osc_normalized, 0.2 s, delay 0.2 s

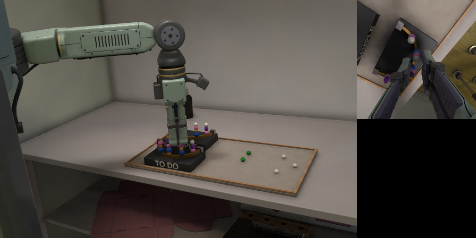R 701 -129 92, 0 0 -100, -94 -35 0, 17. Base. Camera -147 -409 431, 90 29 -32, 28 -96 -8

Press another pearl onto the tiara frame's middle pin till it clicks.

[-0.006, -0.189, 0.013, -0.001, -0.001, -0.102, 0.71, 0.000, 0.000, 0.000]
